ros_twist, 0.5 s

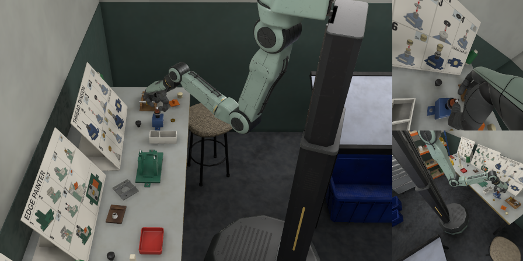R 601 -169 88, -1 0 -100, 96 -26 0, 14, tips 22 33 129, 23 80 131, 8 53 89, -13 48 80. Base. Camera -103 1222 1313, 26 -70 -66, -94 -34 -1

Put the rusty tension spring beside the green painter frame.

twist: {linear: {x: 0.001, y: 0.001, z: -0.026}, angular: {x: 0.00, y: 0.00, z: -0.02}}
gripper: {position: 0.008}
thumb: {thumb_x: 0.000, thumb_y: 0.007, thumb_z: 0.000}
index: {index_x: 0.002, index_y: -0.010, index_z: 0.000}
middle: {middle_x: 0.000, middle_y: 0.000, middle_z: 0.000}
ring: {ring_x: 0.000, ring_y: 0.000, ring_z: 0.000}
cmd_vel: {linear: {x: 0.000, y: 0.000}, angular: {z: 0.000}}
